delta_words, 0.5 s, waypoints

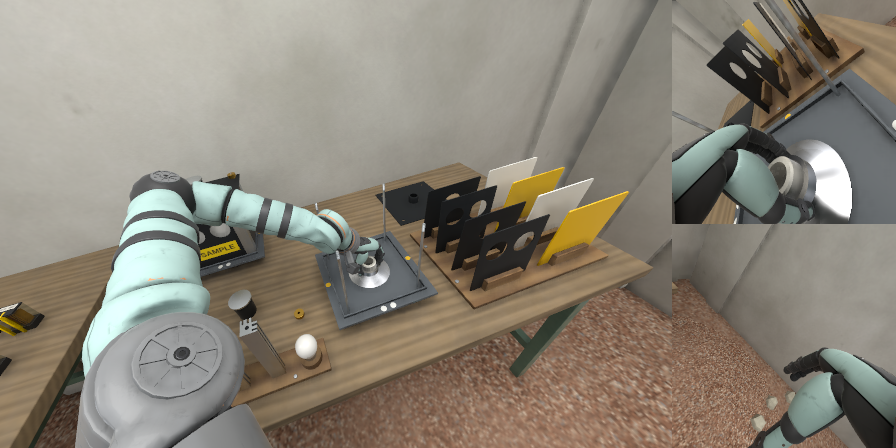R 541 192 -134, 0 100 0, 96 0 28, 81, tips 13 -10 103, 18 89 104, 3 90 105. L 21 493 428, -1 100 1, -80 0 -60, 45, tips 12 -8 104, 18 -66 105, 4 -66 105. Base. Head 45 30. Camera 1316, -9 62 78, 99 14 0

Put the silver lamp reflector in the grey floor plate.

R right 0 L up 3 open 18t500508500i500489500m500490500 B500500500 E500500
